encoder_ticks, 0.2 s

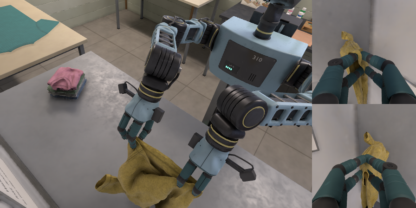R joints 109 7 -93 43 -93 81 36, 690 -91 337, 47 0 -88, -88 0 -47, 0, tips 19 -1 129, 19 6 133, -19 5 133, -19 -7 131. L joints 109 9 -94 45 -92 80 36, 688 97 336, 47 0 -88, 88 0 47, 0, tips 19 -2 128, 19 -11 133, -19 -4 131, -19 7 130. Torso joints 679. Base. Camera 883 108 787, -56 -38 -74, -64 77 9
3285,2130,991,2532,986,2964,2454,0,19,-1,129,19,6,133,-19,5,133,-19,-7,131,3293,2149,973,2557,1002,2959,2458,0,19,-2,128,19,-11,133,-19,-4,131,-19,7,130,679,0,0,2048

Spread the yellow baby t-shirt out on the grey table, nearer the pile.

3280,2190,983,2655,975,2955,2519,0,18,34,97,19,-45,69,-19,-46,69,-19,42,74,3290,2209,965,2678,990,2946,2523,0,18,-35,97,19,42,72,-19,43,73,-19,-39,78,679,0,0,2048
